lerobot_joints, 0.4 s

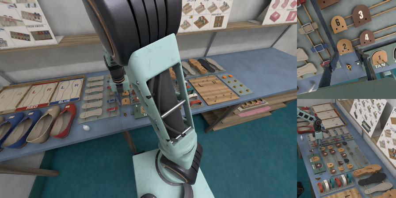R joints -44 21 -25 112 11 50 17, 433 164 40, 0 -1 -100, -7 -100 1, 64. Torso joints 206. Base. Camera -5 116 552, 62 -16 -77, -25 -97 0
{"j1.pos": -43.7, "j2.pos": 20.6, "j3.pos": -25.1, "j4.pos": 112.2, "j5.pos": 10.7, "j6.pos": 49.7, "j7.pos": 17.0, "grip.pos": 46, "t1.pos": 206.2, "forward.pos": 0.0, "left.pos": 0.0, "turn_left.pos": 0.0}

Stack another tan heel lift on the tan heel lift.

{"j1.pos": -43.2, "j2.pos": 21.5, "j3.pos": -24.6, "j4.pos": 112.8, "j5.pos": 11.6, "j6.pos": 47.8, "j7.pos": 16.4, "grip.pos": 46, "t1.pos": 206.2, "forward.pos": 0.0, "left.pos": 0.0, "turn_left.pos": 0.0}
